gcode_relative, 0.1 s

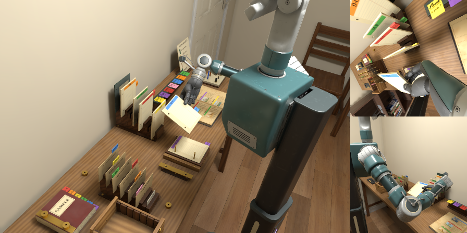R 429 -92 200, -59 79 -16, 40 11 -91, 0, tips 15 38 124, 24 54 125, 6 54 125, -10 42 56, -22 41 51. Base. Camera -276 758 955, 53 -60 -60, -70 -71 9

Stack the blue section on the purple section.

G91 G1 X-9.1 Y0.3 Z-11.3 A-1.5 B3.8 C-0.4 S0.0
